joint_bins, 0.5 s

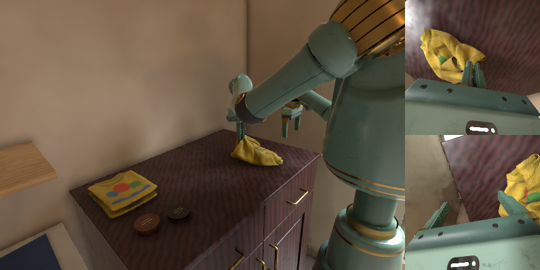R joints 15 -7 14 101 49 -148 44, 397 -281 96, 0 0 -100, 0 100 0, 110. L joints 52 -1 -56 65 82 -121 52, 477 0 138, 0 0 -100, 64 77 0, 5. Torso joints 532. Base. Camera -78 726 487, 69 -63 -35, -69 -72 -6

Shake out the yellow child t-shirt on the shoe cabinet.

128 128 128 128 128 128 128 255 128 129 129 128 128 128 128 14 128 128 128 128
